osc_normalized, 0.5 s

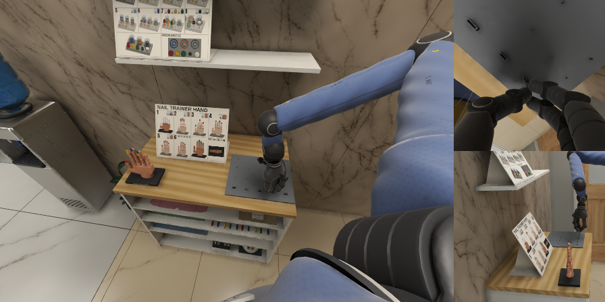R 459 -447 62, -6 -21 -98, 21 -96 19, 0, tips 0 -7 175, 15 7 177, -15 5 177. Head -26 43. Camera 129 -45 745, 65 -31 -69, -43 -90 0

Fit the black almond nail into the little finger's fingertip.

[0.000, -0.001, 0.054, 0.000, 0.000, 0.000, 1.00, 0.000, 0.000, 0.000, 0.000, 0.000, 0.000, 0.000, 0.000, 0.000, 0.000, 0.000]
